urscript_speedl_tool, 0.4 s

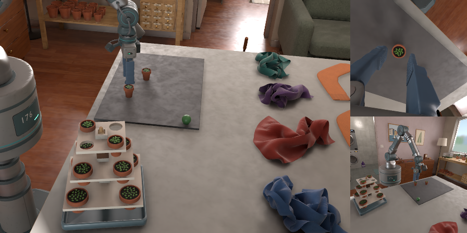R -145 737 1327, -2 100 6, -23 -7 97, 50. Base. Camera 1679, 3 57 82, 100 -5 0

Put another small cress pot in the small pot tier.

speedl(in_tool([0.001, -0.004, -0.001, 0.00, 0.00, 0.00]), a=5)
rq_move(114)
set_base([0.000, 0.000, 0.000])
